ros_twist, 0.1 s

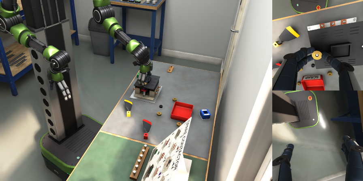R 176 -201 889, 4 -1 -100, 100 -5 4, 126, tips 0 -75 146, 12 74 147, -12 74 147. L 468 203 859, 1 -6 -100, -4 100 -6, 16, tips 0 17 144, 12 -16 146, -12 -16 146. Base. Camera 1186 -874 1732, -48 66 -58, 80 60 2

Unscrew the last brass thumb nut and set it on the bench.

right_twist: {linear: {x: 0.000, y: 0.000, z: 0.000}, angular: {x: 0.00, y: 0.00, z: 0.00}}
right_gripper: {position: 0.126}
right_thumb: {thumb_x: 0.000, thumb_y: 0.000, thumb_z: 0.000}
right_index: {index_x: 0.000, index_y: 0.000, index_z: 0.000}
right_middle: {middle_x: 0.000, middle_y: 0.000, middle_z: 0.000}
left_twist: {linear: {x: -0.009, y: -0.009, z: -0.001}, angular: {x: 0.02, y: -0.02, z: 2.25}}
left_gripper: {position: 0.001}
left_thumb: {thumb_x: 0.000, thumb_y: -0.023, thumb_z: -0.021}
left_index: {index_x: 0.000, index_y: 0.010, index_z: -0.010}
left_middle: {middle_x: 0.000, middle_y: 0.012, middle_z: -0.010}
cmd_vel: {linear: {x: 0.000, y: 0.000}, angular: {z: 0.00}}
